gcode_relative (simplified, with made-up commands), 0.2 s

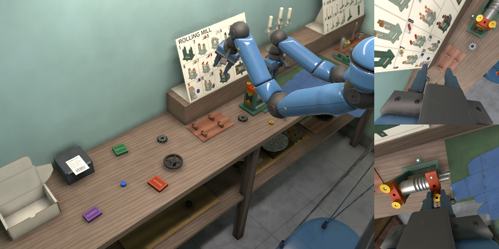R 639 -117 154, -1 0 -100, -5 -100 0, 19. L 696 177 317, 38 -2 -92, -88 -30 -36, 44. Base. Camera -271 1177 1224, 57 -48 -67, -64 -77 1

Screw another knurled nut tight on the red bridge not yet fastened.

T1 G91 G1 X0.0 Y-0.1 Z0.0 A0.2 B-0.2 C-22.3 S0.0
